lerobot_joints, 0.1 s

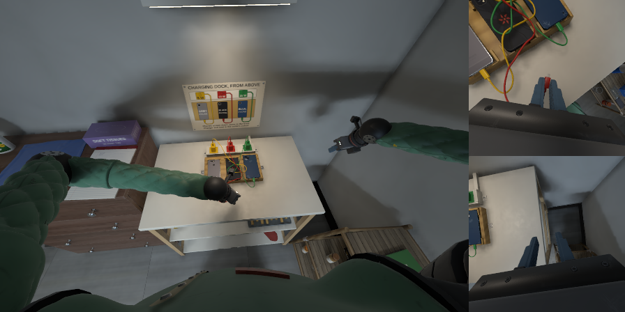R joints 74 89 -96 123 -120 51 40, 609 -531 1027, 41 3 -91, 8 -100 0, 34. L joints 63 34 -107 126 -152 62 60, 508 -48 881, 31 -35 -88, -74 -68 1, 11. Torso joints 857. Base. Head -6 50. Camera 137 -13 1611, 63 -7 -77, -10 -99 0
{"right_j1.pos": 73.7, "right_j2.pos": 88.9, "right_j3.pos": -96.4, "right_j4.pos": 122.9, "right_j5.pos": -119.7, "right_j6.pos": 51.0, "right_j7.pos": 39.9, "right_grip.pos": 31, "left_j1.pos": 63.3, "left_j2.pos": 33.7, "left_j3.pos": -107.4, "left_j4.pos": 125.6, "left_j5.pos": -152.3, "left_j6.pos": 62.3, "left_j7.pos": 60.3, "left_grip.pos": 10, "t1.pos": 857.1, "forward.pos": 0.0, "left.pos": 0.0, "turn_left.pos": 0.0, "pan.pos": -6.0, "tilt.pos": 50.0}

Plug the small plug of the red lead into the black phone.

{"right_j1.pos": 73.7, "right_j2.pos": 88.9, "right_j3.pos": -96.4, "right_j4.pos": 122.9, "right_j5.pos": -119.7, "right_j6.pos": 51.0, "right_j7.pos": 39.9, "right_grip.pos": 31, "left_j1.pos": 58.9, "left_j2.pos": 31.9, "left_j3.pos": -103.4, "left_j4.pos": 124.4, "left_j5.pos": -156.8, "left_j6.pos": 72.5, "left_j7.pos": 73.3, "left_grip.pos": 2, "t1.pos": 856.8, "forward.pos": 0.0, "left.pos": 0.0, "turn_left.pos": 0.0, "pan.pos": -6.0, "tilt.pos": 49.9}
